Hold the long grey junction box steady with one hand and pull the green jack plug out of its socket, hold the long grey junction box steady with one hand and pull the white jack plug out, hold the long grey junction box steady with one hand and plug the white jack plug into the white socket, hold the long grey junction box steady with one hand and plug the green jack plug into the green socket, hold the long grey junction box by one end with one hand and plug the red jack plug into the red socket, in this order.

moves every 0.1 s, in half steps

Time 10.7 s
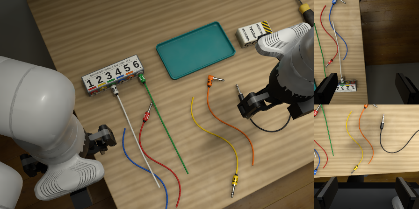C571 R564662305500600500592500538085e634571271 L475662278500600500408500462086e454577202

hold
R496502502 L502504506500496498500
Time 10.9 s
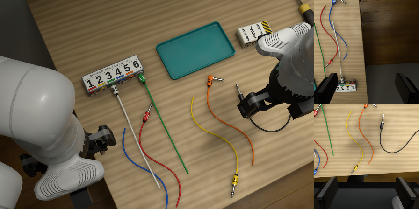C571 R564663305500600500592500538085e634571271 L475662278500600500408500461086e454577202

R489508509500500502494 L503508514498492496500
R479514515498500502500 L506516526495486492500
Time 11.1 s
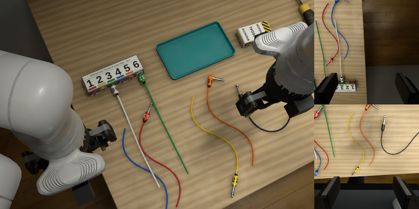C571 R562664306499600500592501538079e633571272 L475663280502600499409502457086e454578204

R473518518498498502495 L508522536495480486497
R465522522498498504500 L509526543495474484500
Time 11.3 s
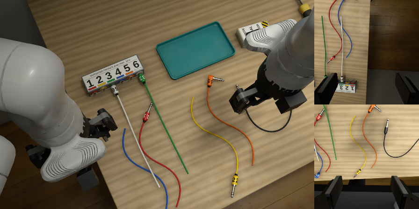C571 R559666308498600499592502539074e631573276 L476666284508600497414506449086e452581209

R460526527498498506495 L509528547495472482496
R458528533498500506500 L514530553493470480500
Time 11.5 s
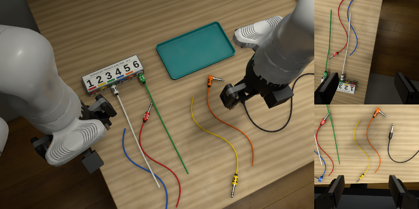C571 R554669311496600498592504539069e628575279 L478669290515599496421510440081e449585215

R456528531498498506495 L512532553493470480496
R456528531498498506500 L514530553495470482500
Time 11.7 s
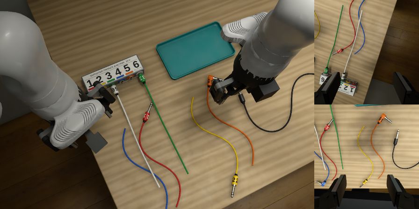C571 R549672315494600497591507540064e625578284 L479672296523597495429513431079e447590221

R456528531496498506495 L512530553495470482500
R456530531496498506500 L514530553495470480500
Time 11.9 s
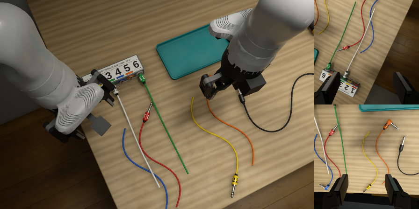C571 R544675318492600496591509541058e622582288 L480676302530595496439516422079e445595226

R456530531498500506495 L512532553495468482500
R456528529498500506500 L512530553495470482500
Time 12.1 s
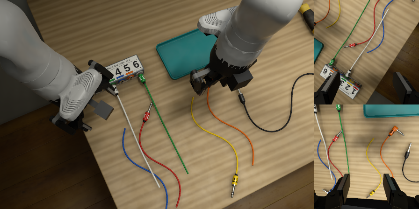C571 R539678322490599495591511541053e618586292 L482679308537593498450518415079e444599231

R456528531498498506495 L512530551495470480496
R456530533498498506500 L510530553495470480500
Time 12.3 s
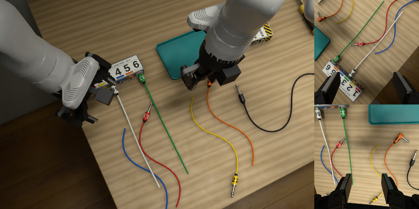C571 R534682325488599494590514541048e615590296 L483683313544590500462519410079e442604234

R456528531498498506496 L514530553495470482495
R456528531498500506500 L514530553493470482500
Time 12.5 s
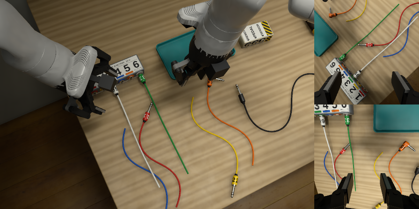C571 R529685329486599493590516541043e611594299 L485686320549587503474518405074e441609238

R456530529498498506494 L510530551493468482496
R456528529498498506500 L510530553495468482500
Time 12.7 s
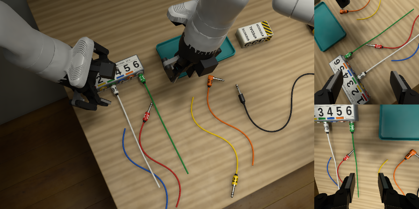C571 R524688332484598492589518542037e607599302 L485689325555583507487517402072e439614241

R458526531498500506495 L512528555497470480500
R456530531498498506500 L512530553495470480500
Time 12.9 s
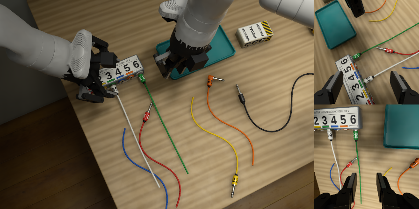C571 R520691335482598491588520542032e604604305 L487693332560579512499515401072e438619244

R454530531498498506497 L510530553495468482500
R456530531498500506500 L512530553495468482500
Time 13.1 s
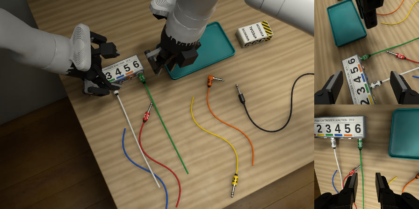C571 R515694339480597490588522543029e599610308 L488696338563576517512512401072e437623246

R458530529498500506500 L510530551495470482497
R463538521498498506500 L507534544495470480500
